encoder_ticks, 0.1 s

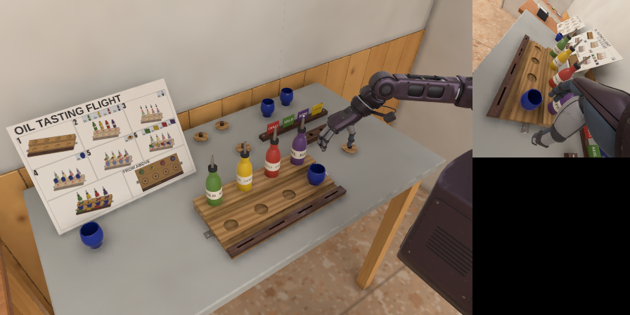R joints 80 62 -83 111 97 -55 -21, 460 -149 134, 1 0 -100, 40 92 0, 66, tips 12 0 104, 20 79 105, 5 78 105, -8 34 54, -18 34 48. Torso joints 670. Base. Camera -26 515 766, 63 -41 -66, -55 -83 0
2956,2750,1106,3315,3153,1424,1805,66,12,0,104,20,79,105,5,78,105,-8,34,54,-18,34,48,670,0,0,2048

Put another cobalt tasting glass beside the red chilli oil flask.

2949,2810,1111,3322,3122,1440,1872,67,12,-1,104,20,79,105,5,78,105,-8,34,55,-18,34,49,670,0,0,2048
